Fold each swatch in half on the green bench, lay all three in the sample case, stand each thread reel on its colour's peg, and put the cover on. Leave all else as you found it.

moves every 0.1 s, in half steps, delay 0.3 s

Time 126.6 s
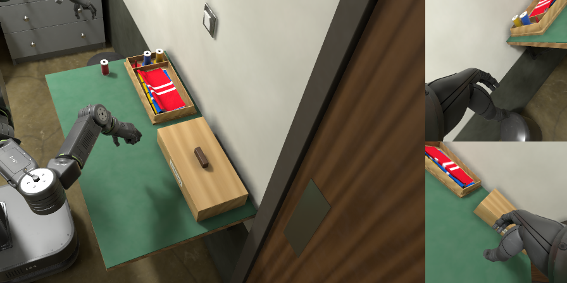C551 R465797480500600500591500541045t513511604i520568605m505568606r492534555l482533550e425748396 L396814670505600501402505483050t512492605i520430606m505429606r491466555l481466549e313768621

B500466500
B500455500
B500447500
B500441500
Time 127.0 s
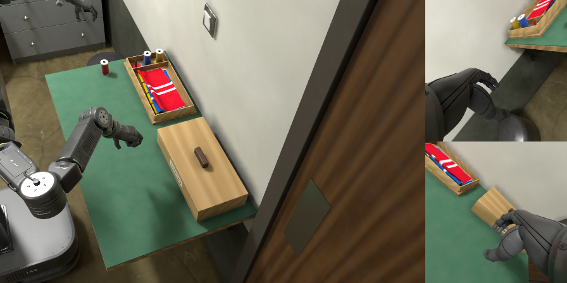C551 R469797472500600500591500541045t513511604i520568605m505568606r492534555l482533550e428749388 L399815662505600500402505483050t512492605i520430606m505429606r491466555l481466549e316768613

B500437500
B500435500
B500435500
B499438500
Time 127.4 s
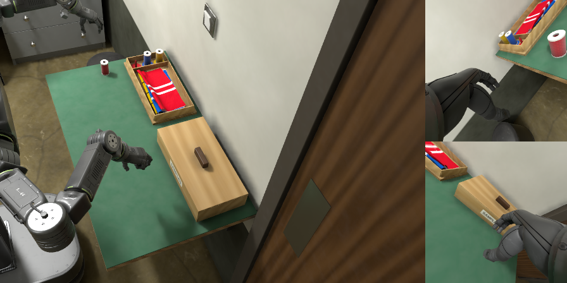C551 R478797452500600500591500541045t513511604i520568605m505568606r492534555l482533550e435748372 L408814642505600501402505483050t512492605i520430606m505429606r491466555l481466549e324768597

B499444500
B500451499
B500460499
B500470500
